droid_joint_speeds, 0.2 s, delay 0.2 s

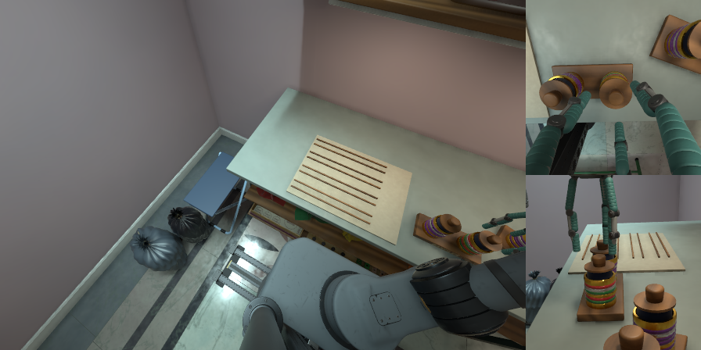R joints 50 -10 38 87 -18 65 81, 478 -387 157, -1 0 -100, 66 -75 0, 76. Torso joints 772. Base. Camera -2 200 789, 43 24 -87, 49 -87 0

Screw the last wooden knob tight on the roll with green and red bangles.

[-0.21, -0.10, -0.44, 0.58, 0.04, -0.14, 0.37, 0.06, 0.000, 0.000, 0.000, 0.00]
